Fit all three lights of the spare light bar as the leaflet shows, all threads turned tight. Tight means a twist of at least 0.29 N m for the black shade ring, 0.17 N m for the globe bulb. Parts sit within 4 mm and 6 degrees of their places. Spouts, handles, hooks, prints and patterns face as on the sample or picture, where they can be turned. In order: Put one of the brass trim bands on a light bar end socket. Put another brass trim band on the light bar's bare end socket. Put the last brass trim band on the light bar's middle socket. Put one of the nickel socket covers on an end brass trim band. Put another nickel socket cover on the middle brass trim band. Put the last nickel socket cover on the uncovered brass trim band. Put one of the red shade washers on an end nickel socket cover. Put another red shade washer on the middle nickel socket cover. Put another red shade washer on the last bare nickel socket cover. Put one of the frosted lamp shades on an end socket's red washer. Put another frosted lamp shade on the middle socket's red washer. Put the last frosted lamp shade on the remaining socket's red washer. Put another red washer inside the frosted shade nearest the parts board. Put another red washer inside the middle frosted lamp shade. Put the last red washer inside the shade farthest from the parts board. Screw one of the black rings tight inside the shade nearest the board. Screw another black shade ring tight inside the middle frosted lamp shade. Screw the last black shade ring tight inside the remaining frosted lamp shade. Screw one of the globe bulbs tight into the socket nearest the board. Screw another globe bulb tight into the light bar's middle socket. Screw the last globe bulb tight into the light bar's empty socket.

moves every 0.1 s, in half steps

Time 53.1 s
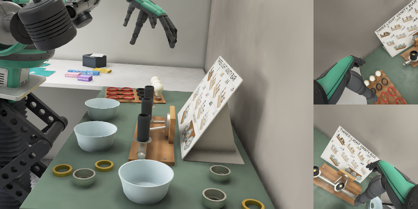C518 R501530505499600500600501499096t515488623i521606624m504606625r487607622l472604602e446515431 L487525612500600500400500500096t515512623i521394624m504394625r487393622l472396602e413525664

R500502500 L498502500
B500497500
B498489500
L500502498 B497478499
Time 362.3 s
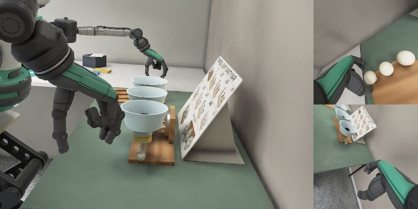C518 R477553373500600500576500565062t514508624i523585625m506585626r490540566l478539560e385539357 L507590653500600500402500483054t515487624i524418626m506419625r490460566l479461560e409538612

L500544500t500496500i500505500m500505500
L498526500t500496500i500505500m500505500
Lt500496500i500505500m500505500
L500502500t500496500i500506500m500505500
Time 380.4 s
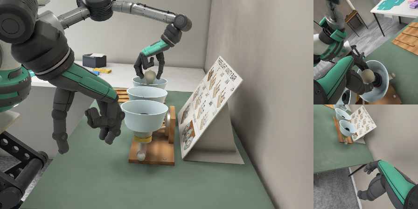C518 R477554373500600500576500565062t514508624i523585625m506585626r490540566l478539560e385539357 L501565553500600501600500504046t515485625i524424626m506424626r490458557l478459552e450508576

L500504504500392500500t500501500m500497500r500503505l501502506
L500502504500388500500t500499500r500501506l500501504e463540570
L498500500500388500500l500500502e449540576
L498502500500388500500r500499503l500500502
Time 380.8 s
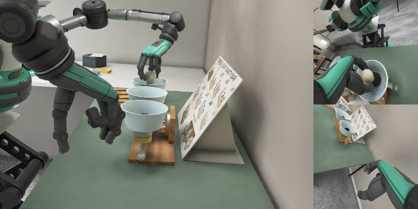C518 R477553373500600500576500565062t514508624i523585625m506585626r490540566l478539560e385540357 L501565553499600501567500574047t515484625i524422626m506422626r490459564l478460556e444518590

L498500500500388498500r500500502
L498502500500388498500
L498502500500388498500r500501501l500500501
L500502500500388498500
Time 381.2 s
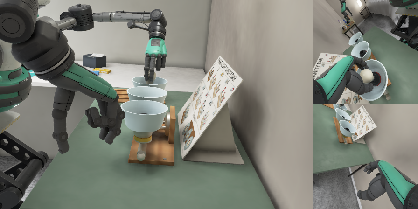C518 R477553373500600500576500565062t514508624i523585625m506585626r490540566l478539560e385539357 L501565553499600501494499600047t515484625i524422626m506422626r490460566l478460558e428523604

L500500498500388498500l501500501
L500500498500390498500
L498500498500390498500
L498502498500392498500l500501501
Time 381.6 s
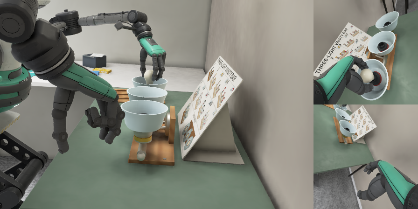C518 R477553373500600500576500565062t514508624i523585625m506585626r490540566l478539560e385539357 L501565553499600501432499573047t515484625i524422626m506422626r490460566l479460559e413530611

L500502498500394498500
L500502498500394500500
L500502498500392500500
L500502498502390500500
